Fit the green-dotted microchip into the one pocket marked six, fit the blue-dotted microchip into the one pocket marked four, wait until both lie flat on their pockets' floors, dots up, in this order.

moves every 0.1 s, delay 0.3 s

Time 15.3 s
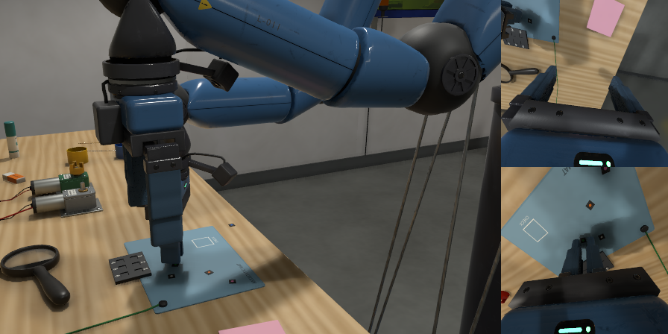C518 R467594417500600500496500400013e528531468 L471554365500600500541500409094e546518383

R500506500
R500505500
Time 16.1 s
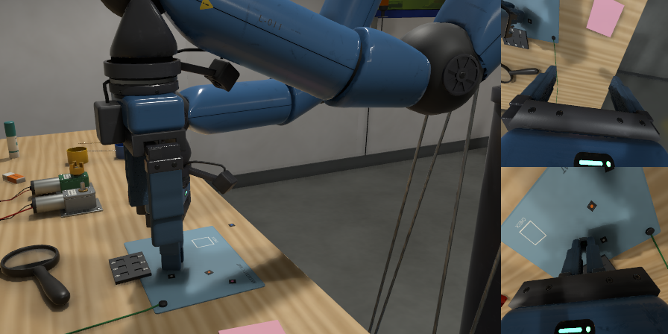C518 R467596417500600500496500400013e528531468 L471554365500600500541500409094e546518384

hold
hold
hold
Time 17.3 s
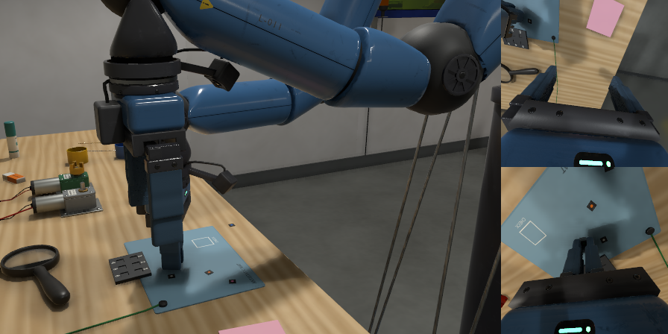C518 R466596417500600500495500400010e527531468 L471554365500600500541500409094e546518383

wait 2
R500504500
R500503500
hold
R501502500
hold
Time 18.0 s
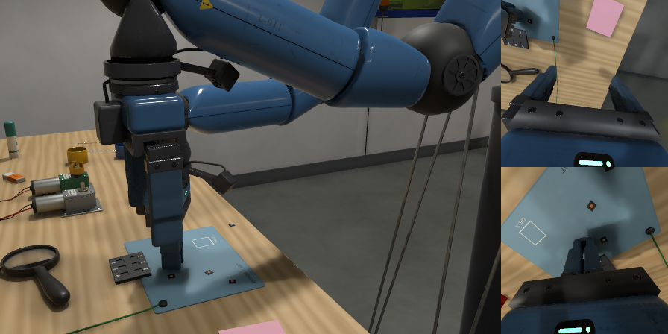C518 R466596417500600500495500400009e527531468 L471554365500600500541500409094e546518383

R500501500
hold
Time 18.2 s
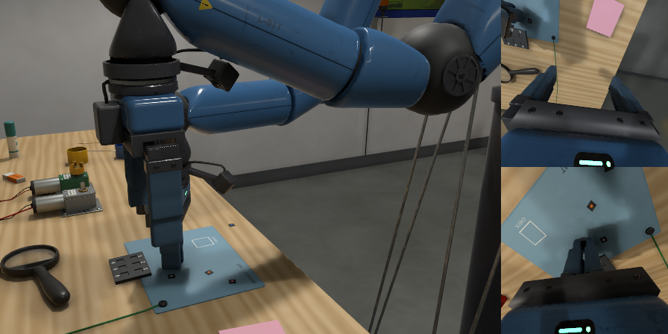C518 R466596417500600500495500400009e528531468 L471554365500600500541500409094e546518383

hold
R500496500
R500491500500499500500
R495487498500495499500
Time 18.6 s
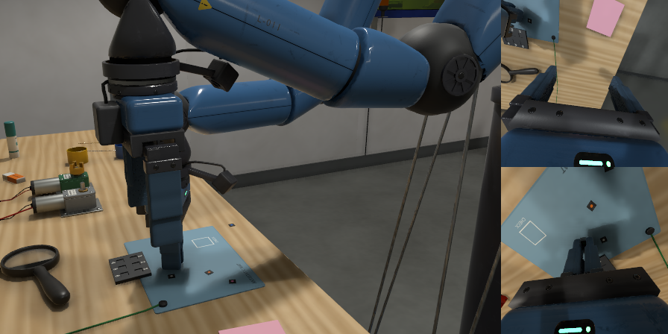C518 R466596417500600500495500400009e528531468 L471554365500600500541500409094e546518383

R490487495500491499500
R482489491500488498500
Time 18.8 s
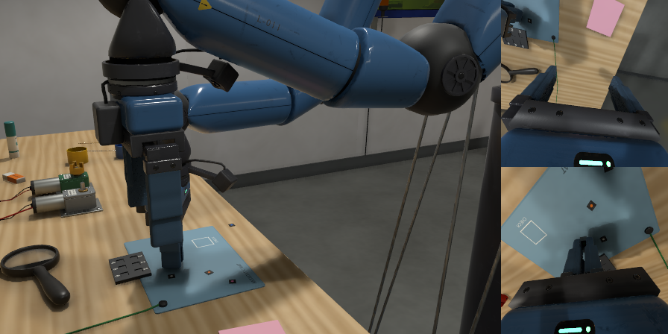C518 R466595417500600500495500400009e528531468 L471554365500600500541500409094e546518383

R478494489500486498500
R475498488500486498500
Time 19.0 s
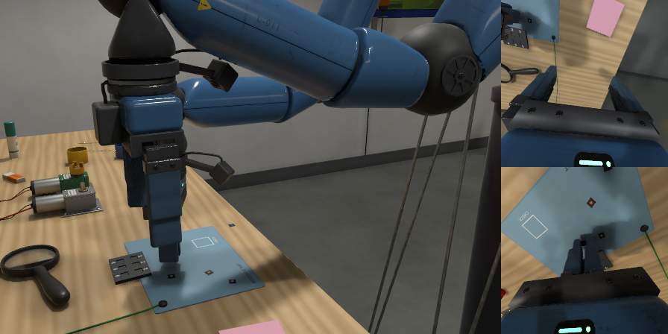C518 R465592416501600500501500400009e527531468 L471554365500600500541500409094e546518383

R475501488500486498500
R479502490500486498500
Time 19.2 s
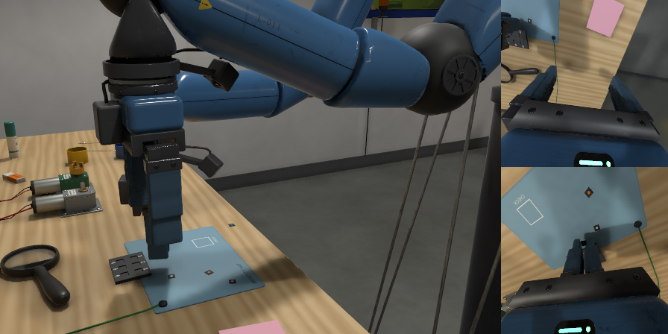C518 R462590415502600500508500400010e523527465 L471554365500600500541500409094e546518383

R484504493500487499500
R491504496500491499500
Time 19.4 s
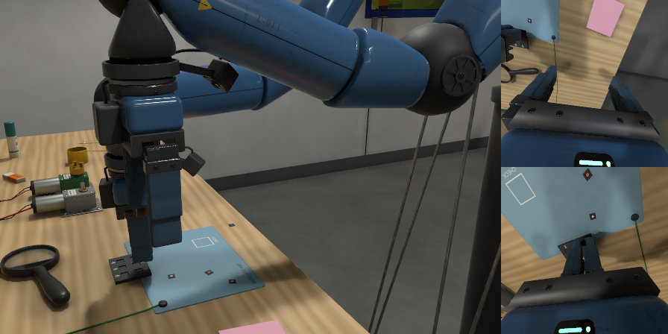C518 R455590411504600501522500402009e517522461 L471554365500600500541500409094e546518383

R497502498500495500500
R499501500
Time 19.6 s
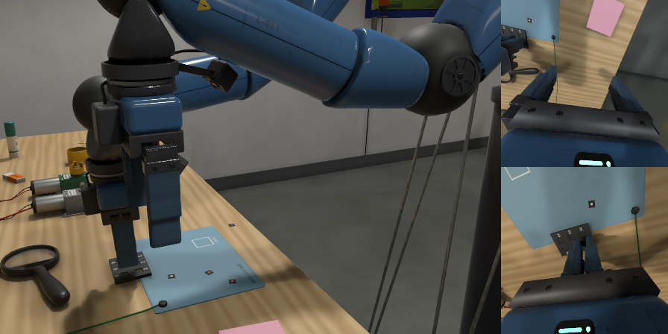C518 R451591409506600501532499405009e510515457 L471554365500600500541500409094e546518383

hold
hold
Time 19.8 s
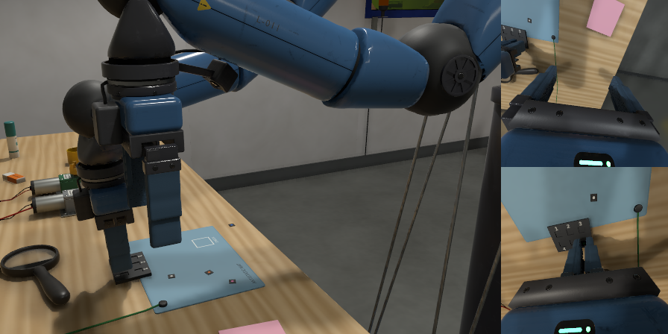C518 R449592409507600502538499407009e506510454 L471554365500600500541500409094e546518384

hold
R501504500
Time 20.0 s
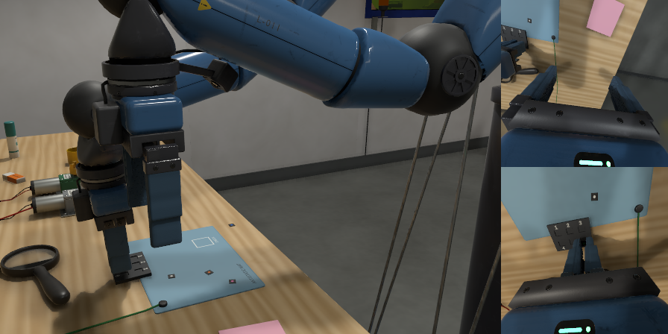C518 R449592409506600502539499408009e506509454 L471554365500600500541500409094e546518383

R501508500
R501507500
R500503500
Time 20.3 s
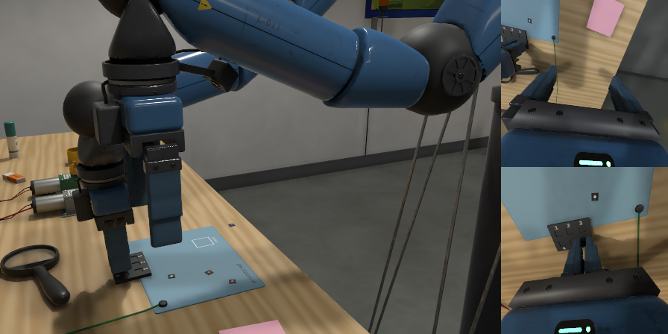C518 R449592409506600502539499408009e506509454 L471554365500600500541500409094e546518383

R500502500
R500502500
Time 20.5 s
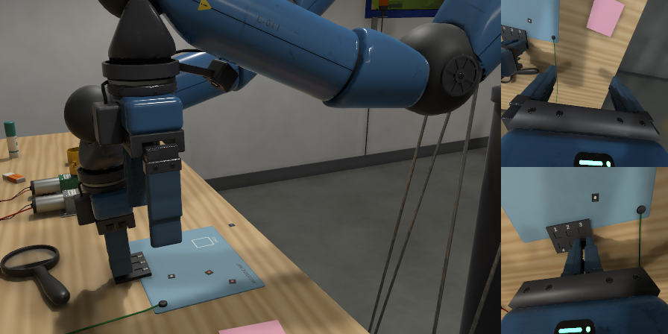C518 R449594409506600502539499408009e505508453 L471554365500600500541500409094e546518383

hold
hold
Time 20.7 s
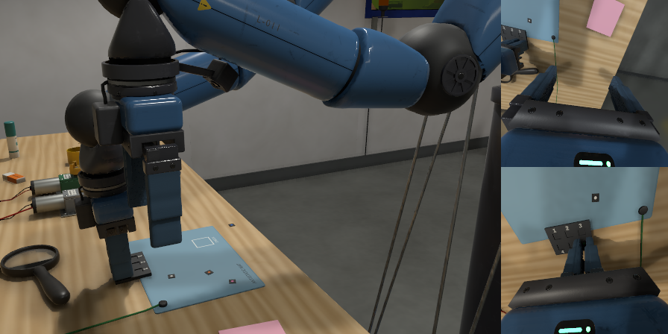C518 R449595409506600502539499408009e505508453 L471554365500600500541500409094e546518383

hold
R500501500500500500495
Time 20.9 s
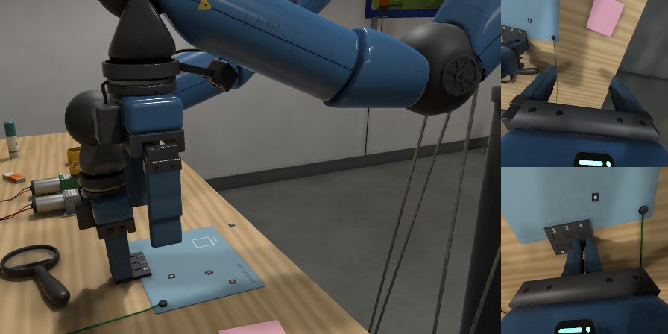C518 R449595409506600502538499408009e505507453 L471554365500600500541500409094e546518383

R500501500500500500506
hold
hold
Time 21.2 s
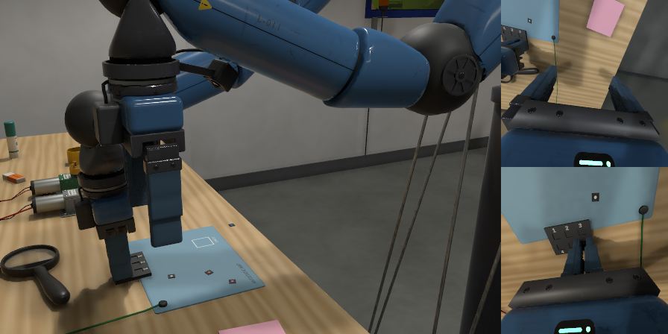C518 R449595409506600502538499408009e505507453 L471554365500600500541500409094e546518383

hold
hold
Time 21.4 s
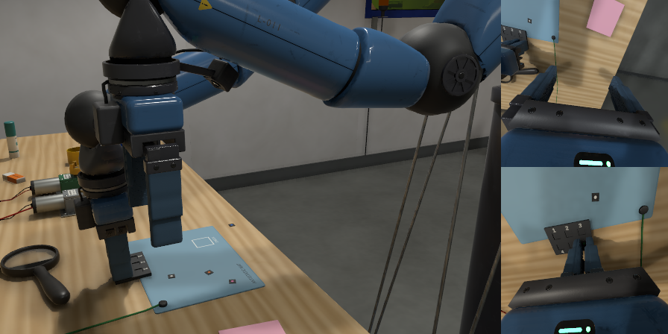C518 R449595409506600502538500408009e504507453 L471554365500600500541500409094e546518383

hold
R500500500
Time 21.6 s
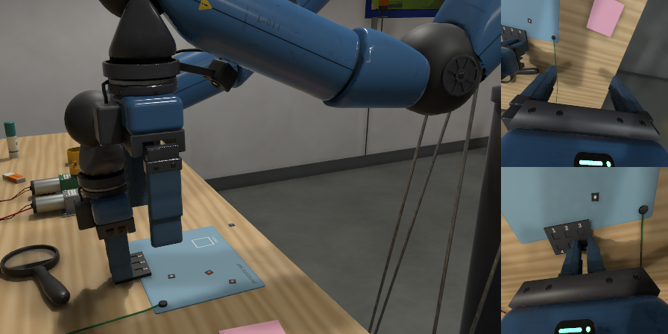C518 R449595409506600502538500408015e504507453 L471554365500600500541500409094e546518383

R500497500
R500493500500500500517
R499490500499500501500
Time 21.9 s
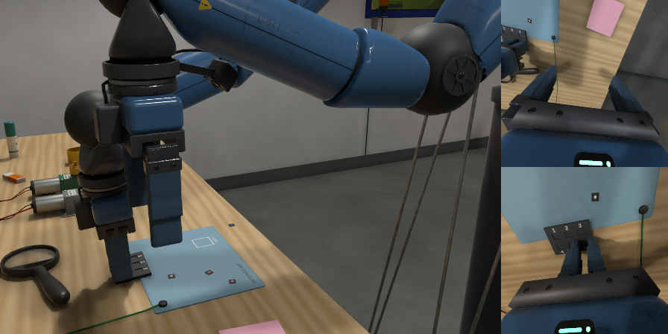C518 R449595409506600502538500408015e504507452 L471554365500600500541500409094e546518383

R496488499499500503500
R495489498499500503500
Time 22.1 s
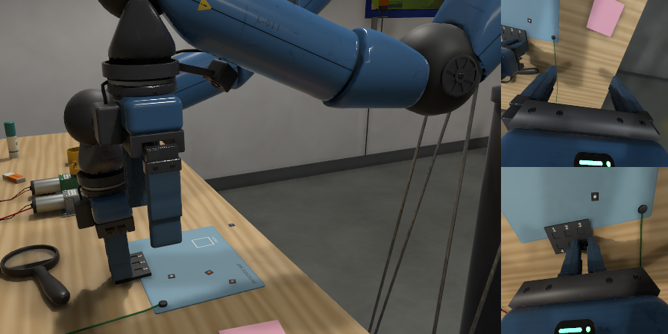C518 R449594408506600502538500408015e505507453 L471554365500600500541500409094e546518383

R494490497499500503500
R495494498
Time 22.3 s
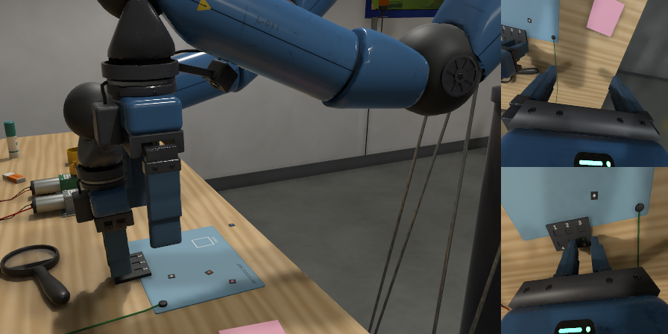C518 R448592408504600501538499408031e506510454 L471554365500600500541500409094e546518383

R497497499500500501500
hold
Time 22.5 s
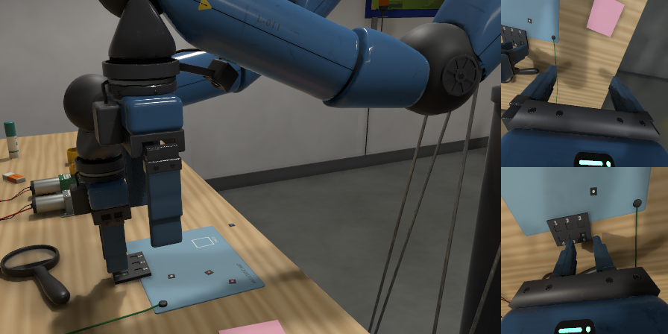C518 R447590408503600501538500408032e507511455 L471554365500600500541500409094e546518383

hold
hold
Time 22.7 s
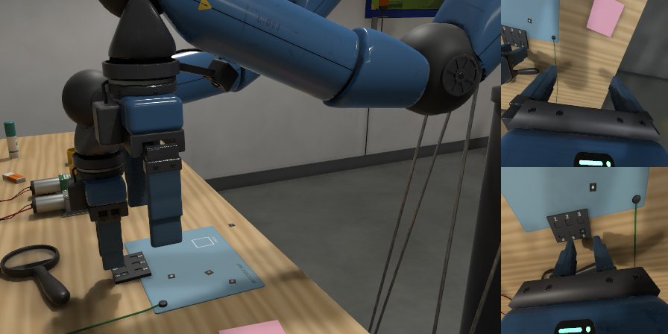C518 R446589407501600500538500408032e507511455 L471554365500600500541500409094e546518383

hold
R509500509500500500497
R518500519
R527499530
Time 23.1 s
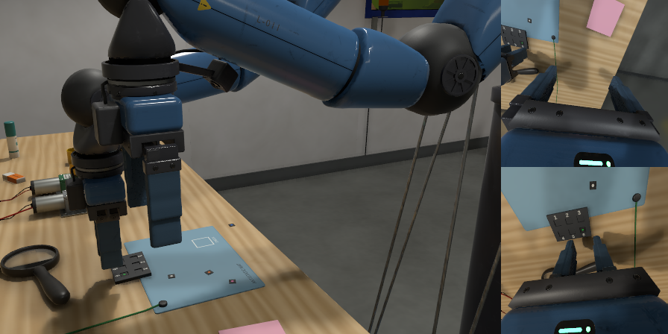C518 R446588407500600500538500408032e507511455 L471554365500600500541500409094e546518383

R533497537
R536497540
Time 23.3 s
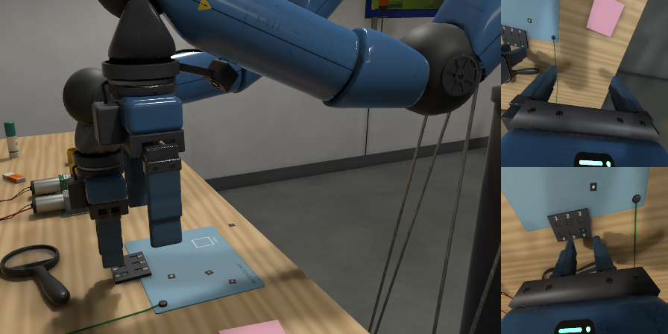C518 R447588409500600500538500408032e509514456 L471554365500600500541500409094e546518383

R537497540
R536497539
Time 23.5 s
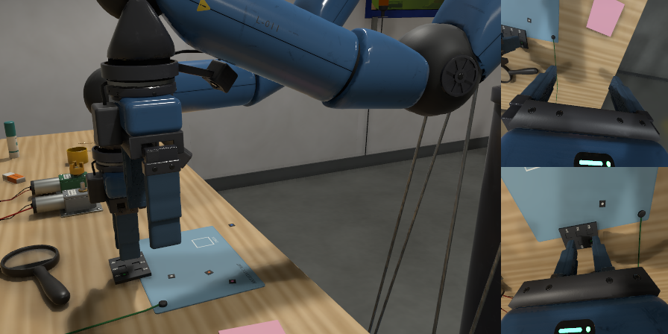C518 R451588413500600500538500408029e517523463 L471554365500600500541500409094e546518383

R536498538
R536499539500501500500
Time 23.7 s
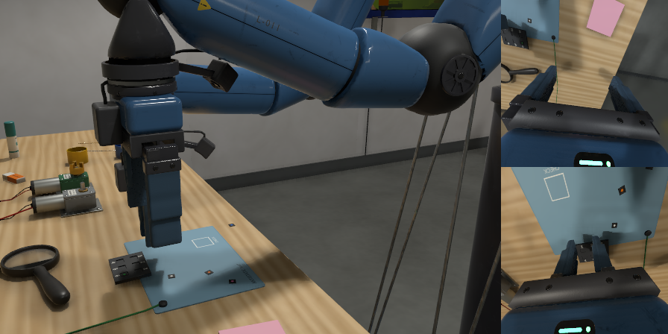C518 R461587424500600500538500408029e526531470 L471554365500600500541500409094e546518383

R535500539
R530502533
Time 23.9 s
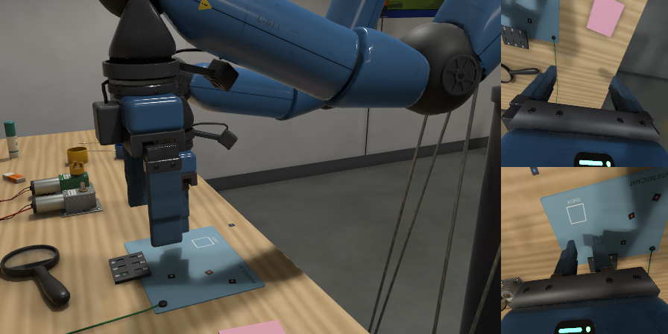C518 R467587430500600500538500408029e534536478 L471554365500600500541500409094e546518383

R524505526
R515506516
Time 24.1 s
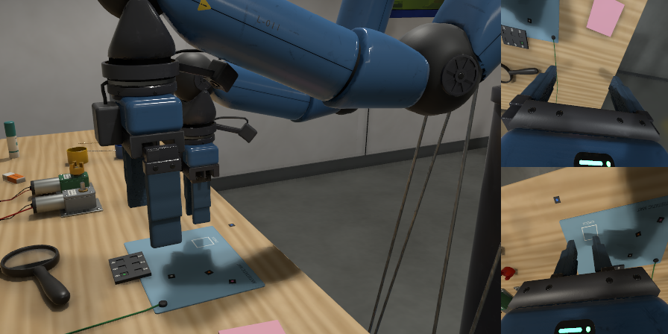C518 R476586441500600499538500407029e543540484 L471554365500600500541500409094e546518383

R506506506
R501504502
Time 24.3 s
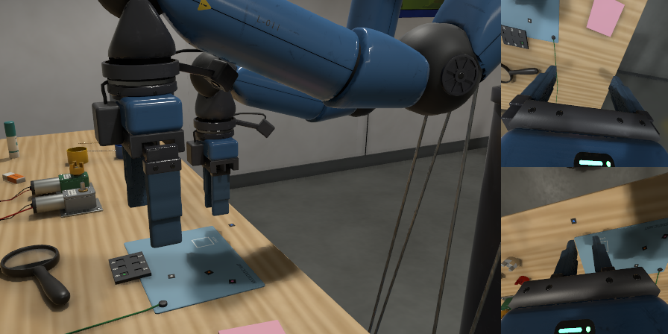C518 R482586447499600499538499407029e551542490 L471554365500600500541500409094e546518383

hold
hold
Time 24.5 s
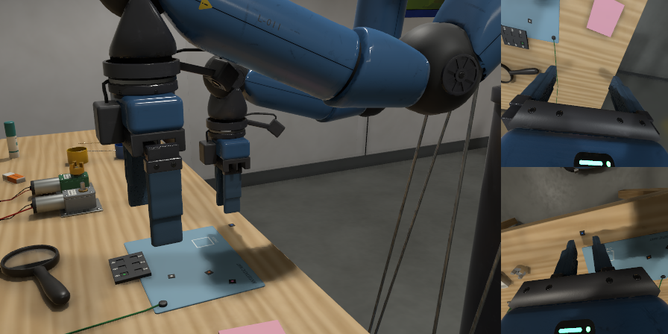C518 R486587452500600499538499407029e555542493 L471554365500600500541500409094e546518383

hold
hold
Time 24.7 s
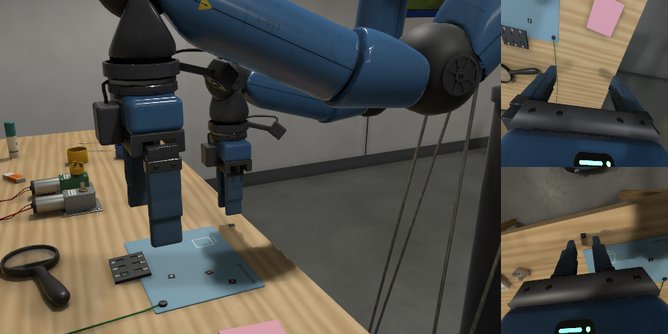C518 R487589453500600500538500407029e556543493 L471554365500600500541500409094e546518383

hold
R500510500500500500484
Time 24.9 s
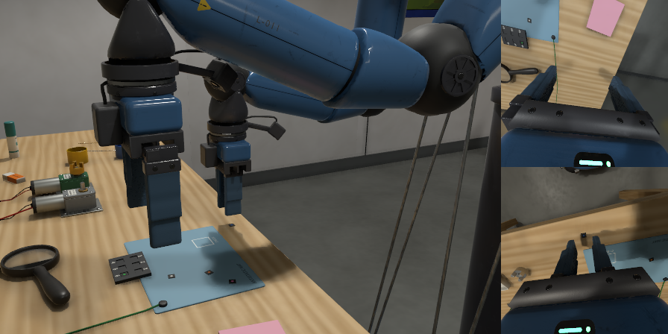C518 R487589453500600500538500407029e555543493 L471554365500600500541500409094e546518383

R500519500
R501517500
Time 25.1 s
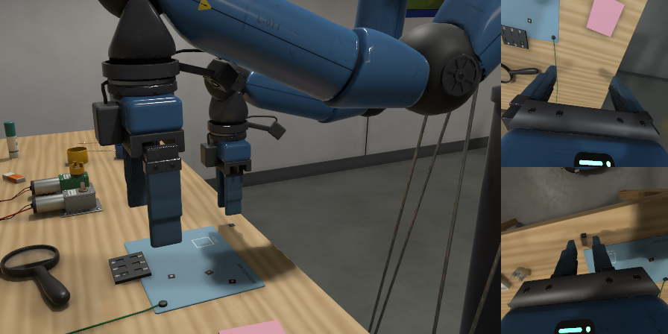C518 R487589453500600500538500407029e555543493 L471554365500600500541500409094e546518383

R500510500
R500508501
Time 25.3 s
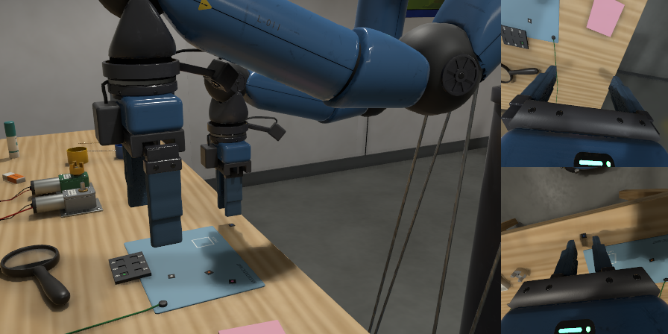C518 R487589453500600500538500407029e556543493 L471554365500600500541500409094e546518383

R500508500
R501505500
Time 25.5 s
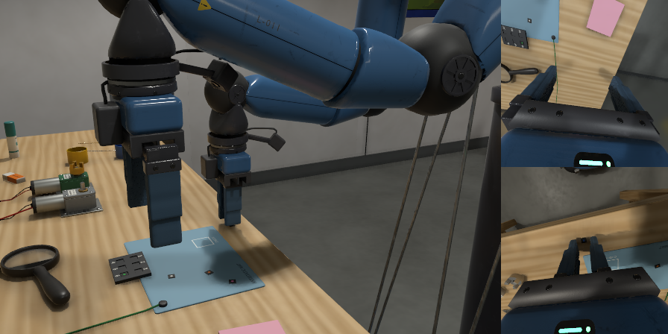C518 R487594453500600500538500407022e556543493 L471554365500600500541500409094e546518383

hold
hold
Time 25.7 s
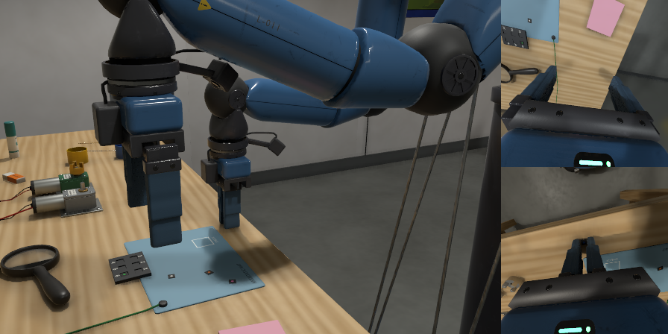C518 R487596453500600500538500407013e556543493 L471554365500600500541500409094e546518383

R501505500500500499497
hold
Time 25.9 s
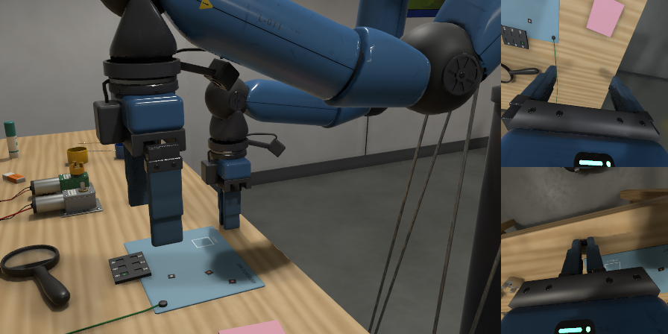C518 R487597453500600500538500407013e556542493 L471554365500600500541500409094e546518384

hold
hold
